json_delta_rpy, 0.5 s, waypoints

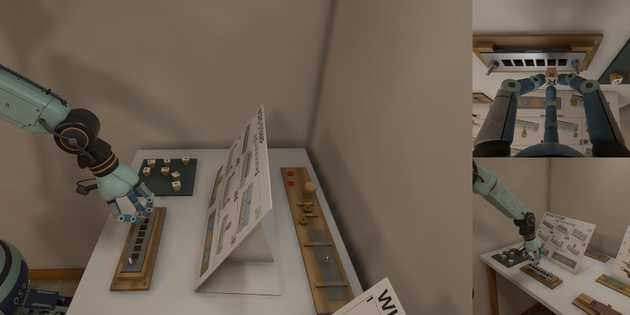R 408 -8 83, 33 -4 -94, 59 79 17, 15, tips 0 -18 147, 16 9 147, -9 5 144. Base. Camera 547 -558 618, 14 81 -58, 99 -17 1

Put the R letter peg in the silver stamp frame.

{"arm": {"position": {"x": 0.1, "y": -0.4, "z": -7.6}, "rotation": {"roll": 0.0, "pitch": -0.3, "yaw": 0.3}, "grip": 0.00, "thumb": {"thumb_x": 0.0, "thumb_y": 5.3, "thumb_z": -2.2}, "index": {"index_x": -5.6, "index_y": -7.6, "index_z": -3.3}, "middle": {"middle_x": 0.2, "middle_y": -0.3, "middle_z": -0.1}}}
